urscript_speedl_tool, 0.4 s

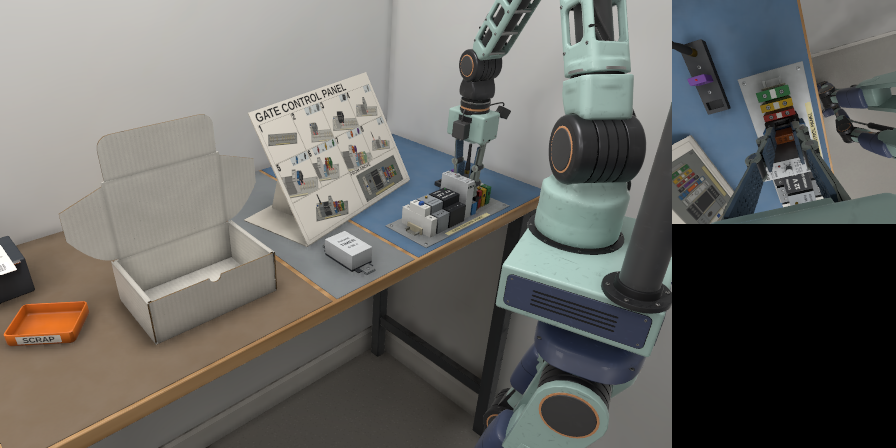R 301 553 1169, 0 100 0, 65 0 -76, 27. Base. Camera 617, 0 49 87, 100 0 0

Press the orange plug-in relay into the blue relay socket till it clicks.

speedl(in_tool([0.000, 0.000, 0.000, 0.00, 0.00, 0.00]), a=5)
rq_move(176)
set_base([0.000, 0.000, 0.000])
